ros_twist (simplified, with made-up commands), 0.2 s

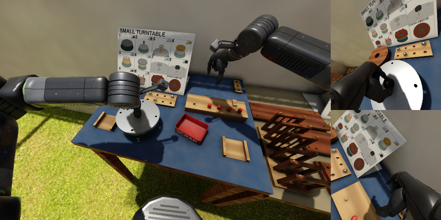R 641 -153 152, 0 0 -100, 96 29 0, 48, tips 15 4 125, 15 89 125, 7 44 74, -10 40 66, -22 39 59. L 456 161 90, 0 0 -100, -88 -48 0, 13, tips 16 -27 124, 15 -66 125, 6 -45 63, -10 -42 56, -22 -41 51. Base. Head 6 40. Camera 155 9 466, 65 8 -76, 10 -100 -2

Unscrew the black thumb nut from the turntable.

right_twist: {linear: {x: 0.000, y: 0.000, z: 0.000}, angular: {x: 0.00, y: 0.00, z: 0.00}}
right_gripper: {position: 0.048}
right_thumb: {thumb_x: 0.000, thumb_y: 0.000, thumb_z: 0.000}
right_index: {index_x: 0.000, index_y: 0.000, index_z: 0.000}
right_middle: {middle_x: 0.000, middle_y: 0.000, middle_z: 0.000}
right_ring: {ring_x: 0.000, ring_y: 0.000, ring_z: 0.000}
right_little: {little_x: 0.000, little_y: 0.000, little_z: 0.000}
left_twist: {linear: {x: 0.000, y: -0.002, z: 0.000}, angular: {x: -0.01, y: 0.00, z: -0.04}}
left_gripper: {position: 0.000}
left_thumb: {thumb_x: -0.012, thumb_y: 0.070, thumb_z: 0.041}
left_index: {index_x: -0.015, index_y: -0.072, index_z: 0.049}
left_middle: {middle_x: 0.000, middle_y: 0.000, middle_z: 0.000}
left_ring: {ring_x: 0.000, ring_y: 0.000, ring_z: 0.000}
left_little: {little_x: 0.000, little_y: 0.000, little_z: 0.000}
cmd_vel: {linear: {x: 0.000, y: 0.000}, angular: {z: 0.00}}
head: {pan: 0.00, tilt: 0.00}
